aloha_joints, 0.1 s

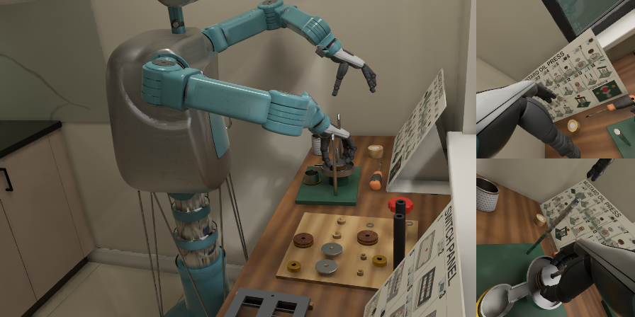R joints 82 19 -103 102 36 -62 75, 472 14 91, 0 0 -100, 90 43 0, 43, tips 15 18 124, 24 75 125, 7 76 126. L joints 111 40 -106 108 63 -71 80, 543 166 262, 0 0 -100, -100 -8 0, 96, tips 15 12 123, 24 -105 124, 6 -106 125. Torso joints 338. Base. Camera 380 -1303 680, -14 91 -39, 99 10 -12
[1.940, 0.697, -1.843, 1.888, 1.092, -1.240, 1.390, 1.00, 0.015, 0.012, 0.123, 0.024, -0.105, 0.124, 0.006, -0.106, 0.125, 1.431, 0.325, -1.798, 1.778, 0.630, -1.084, 1.315, 0.44, 0.015, 0.018, 0.124, 0.024, 0.075, 0.125, 0.007, 0.076, 0.126, 0.338, 0.000, 0.000, 0.000]

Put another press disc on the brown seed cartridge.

[1.940, 0.697, -1.843, 1.888, 1.092, -1.240, 1.390, 1.00, 0.015, 0.012, 0.123, 0.024, -0.105, 0.124, 0.006, -0.106, 0.125, 1.431, 0.325, -1.798, 1.778, 0.630, -1.084, 1.315, 0.29, 0.015, 0.021, 0.124, 0.024, 0.074, 0.125, 0.007, 0.074, 0.126, 0.338, 0.000, 0.000, 0.000]
